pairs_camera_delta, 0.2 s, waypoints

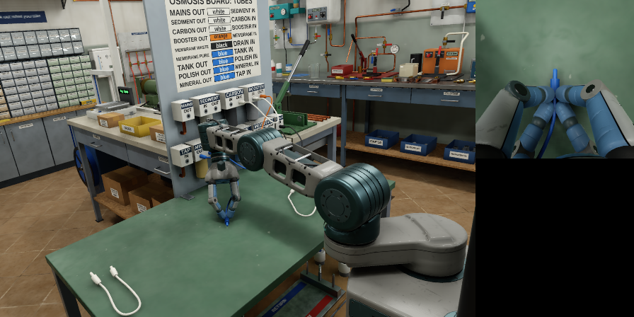R -36 168 1062, 11 98 -16, -73 19 66, 9, tips 0 -14 157, 15 0 157, 0 14 157, -14 0 157. Base. Camera 538, -8 -94 -34

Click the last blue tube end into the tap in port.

position x=+0 y=+4 z=+1 rotation rx=-0.1 ry=+0.0 rz=-0.2 grip=-6 thumb thumb_x=+0 thumb_y=+5 thumb_z=+0 index index_x=-5 index_y=+0 index_z=+0 middle middle_x=+0 middle_y=+0 middle_z=+1 ring ring_x=+0 ring_y=+0 ring_z=+1
